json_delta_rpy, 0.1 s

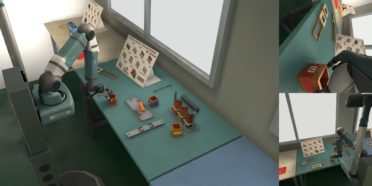R 462 165 907, 53 -27 -80, 46 89 0, 47, tips 15 4 125, 14 90 125, 6 44 65. Base. Camera -70 -1201 1994, 39 71 -59, 87 -49 -1

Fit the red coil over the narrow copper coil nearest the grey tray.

{"arm": {"grip": 0.51, "middle": {"middle_x": 0.0, "middle_y": -0.7, "middle_z": 1.3}}}
